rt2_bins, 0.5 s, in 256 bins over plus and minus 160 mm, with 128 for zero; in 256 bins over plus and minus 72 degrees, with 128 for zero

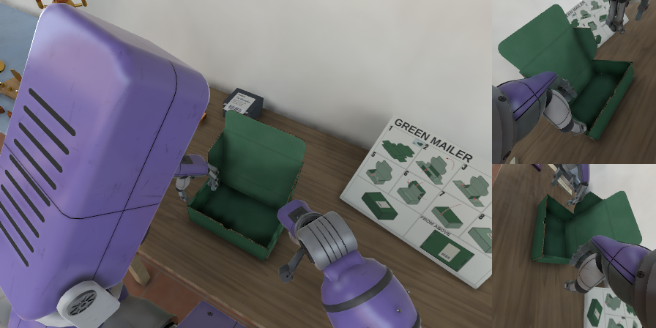R 428 -211 178, 25 -26 -93, 56 82 -8, 35, tips 15 22 125, 23 72 125, 6 72 125, -10 40 66. L 430 62 143, 3 -10 -99, -87 50 -8, 60, tips 15 -9 124, 23 -85 125, 6 -84 125, -10 -40 66. Base. Camera 88 -220 788, 58 26 -77, 48 -88 6

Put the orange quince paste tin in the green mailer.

0 176 95 127 106 108 132 161 128 128 128 128 128 128 128 128 128 128 128 128 128 128 128 128 128 128 95 128 128 128 128 128 128 128 128 128 128 128 128 128 128 128
